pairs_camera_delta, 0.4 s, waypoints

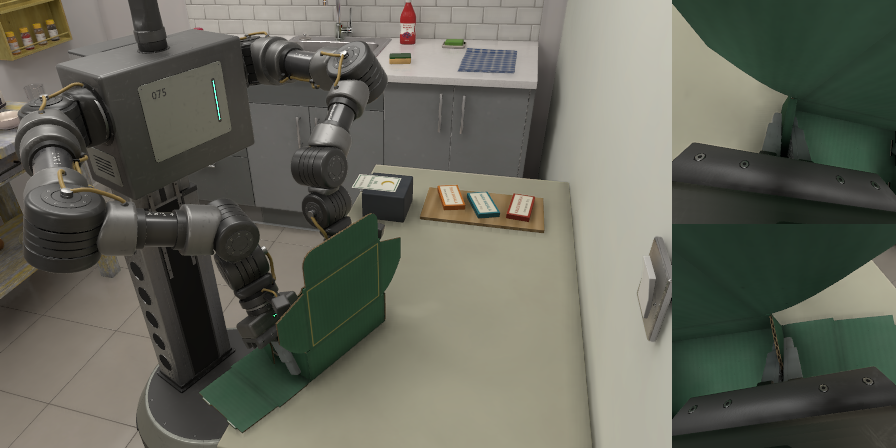R -71 250 948, 43 88 19, -63 44 -64, 2. L 71 151 1055, 43 89 13, -69 42 -59, 9. Base. Camera 734, -5 -84 -53

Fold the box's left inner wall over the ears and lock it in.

R: position x=+1 y=+8 z=+3 rotation rx=-1.7 ry=+0.7 rz=-0.8 grip=-2 | L: position x=+1 y=+11 z=+5 rotation rx=+2.8 ry=+2.2 rz=-3.2 grip=-1 | base forward=+0 left=+0 turn_left=+0.0
